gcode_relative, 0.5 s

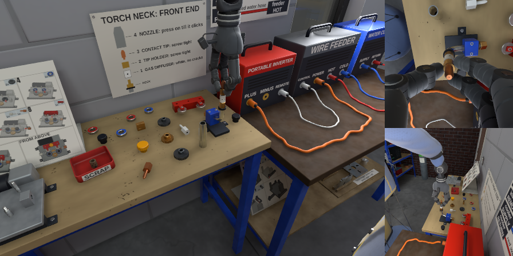R 642 -110 1001, 0 0 -100, 96 -26 0, 9, tips 0 -19 178, 15 16 178, -15 9 178. Base. Camera 183 326 1320, 66 -45 -60, -58 -81 -3

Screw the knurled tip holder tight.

G91 G1 X-4.5 Y1.9 Z0.1 A-0.2 B0.2 C-36.1 S0.0
M100 (thumb) 0.0 18.2 -8.5
M100 (index) 0.0 -13.3 -5.8
M100 (middle) 0.0 -11.6 -6.6
